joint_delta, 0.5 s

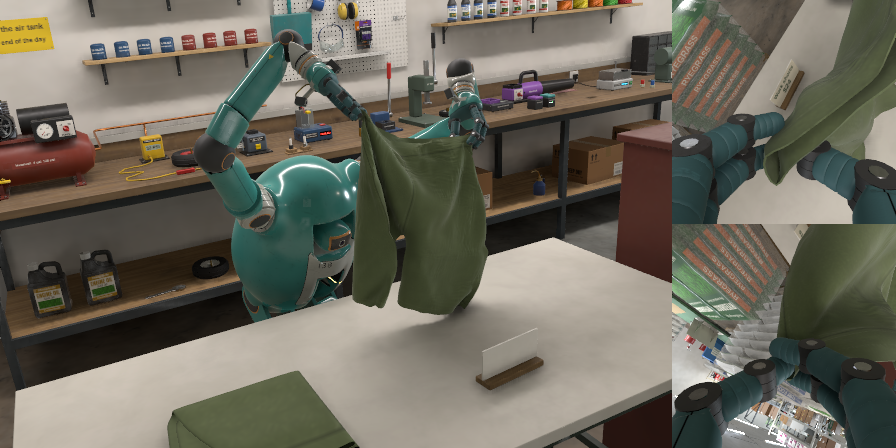R joints 161 74 -64 92 96 -103 -79, 470 -182 559, 76 14 -64, -51 73 -45, 0, tips 0 -1 142, 12 -1 143, -12 8 147. L joints 131 74 -53 93 -74 79 -116, 554 115 437, 51 -55 -66, -85 -23 -47, 0, tips 0 4 141, 12 -8 144, -12 -8 144. Torso joints 389. Base. Camera 1454 -1133 781, -71 62 -33, 68 73 -8

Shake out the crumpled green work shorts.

R493524507513549509346500t500521486i500486492m500476487 L571445518327524615295500t500482489i500518491m500518491 T499
